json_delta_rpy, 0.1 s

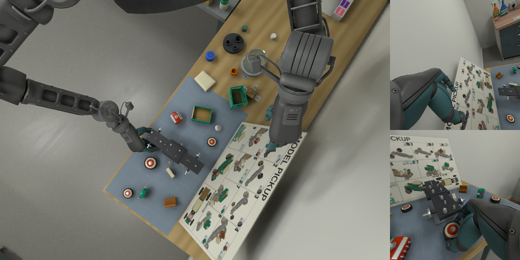R 319 -206 18, 5 59 -81, 100 -10 -1, 28, tips 15 15 125, 15 74 125, 6 44 72, -10 40 64. L 443 103 405, 0 0 -100, -96 29 0, 35, tips 15 -12 124, 15 -81 125, 7 -44 74, -10 -40 66. Base. Camera 492 -100 1040, -16 5 -99, 28 96 1

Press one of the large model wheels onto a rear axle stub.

{"right": {"position": {"x": -6.1, "y": -6.5, "z": 2.0}, "grip": 0.14, "thumb": {"thumb_x": 0.2, "thumb_y": 3.0, "thumb_z": -1.2}, "index": {"index_x": 0.4, "index_y": -2.5, "index_z": -0.4}, "middle": {"middle_x": 0.0, "middle_y": 0.0, "middle_z": -1.3}, "ring": {"ring_x": 0.0, "ring_y": 0.0, "ring_z": -1.3}}}
